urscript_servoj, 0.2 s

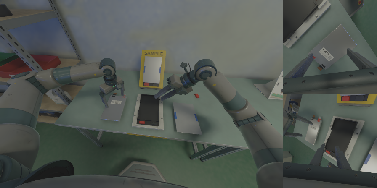R joints 54 34 -43 126 -99 91 67, 508 -55 197, 8 57 -82, 19 -81 -55, 39. L joints 76 47 -79 121 -100 100 -51, 521 239 115, 2 8 -100, -84 54 3, 128. Torso joints 749. Base. Camera 135 9 623, 67 8 -74, 12 -99 0
servoj([0.9464, 0.5956, -0.7437, 2.1978, -1.7222, 1.5898, 1.1679]) # right
rq_move(176) # right
servoj([1.3308, 0.8145, -1.3748, 2.1063, -1.7530, 1.7407, -0.8850]) # left
rq_move(0) # left
set_torso([0.749])
set_base([0.000, 0.000, 0.0000])

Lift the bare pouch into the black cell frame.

servoj([0.9566, 0.4368, -0.8613, 2.1072, -1.8418, 1.6089, 1.3008]) # right
servoj([1.3091, 0.8496, -1.3697, 2.0998, -1.7493, 1.7046, -0.9508]) # left
